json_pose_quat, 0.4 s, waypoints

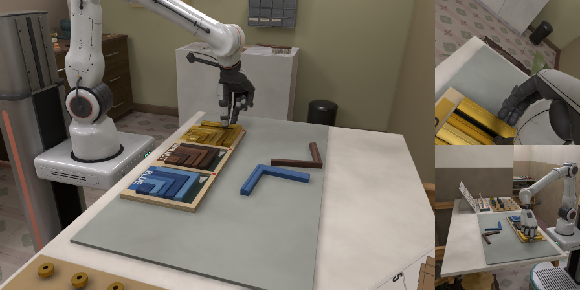R 465 175 53, 1 -18 -98, 2 98 -18, 29, tips 22 41 177, 34 91 178, 9 92 178, -14 57 93, -30 56 83. Base. Camera 767 -878 472, -28 86 -42, 95 31 0
{"arm": {"position": [0.465, 0.175, 0.053], "rotation": [0.004, 0.010, 0.996, -0.088], "gripper": 0.029, "thumb": [0.022, 0.041, 0.177], "index": [0.034, 0.091, 0.178], "middle": [0.009, 0.092, 0.178], "ring": [-0.014, 0.057, 0.093], "little": [-0.030, 0.056, 0.083]}, "base": [0.000, 0.000, 0.000]}

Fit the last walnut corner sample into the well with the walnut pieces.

{"arm": {"position": [0.467, 0.165, 0.053], "rotation": [0.004, 0.009, 0.996, -0.089], "little": [-0.030, 0.055, 0.084]}}
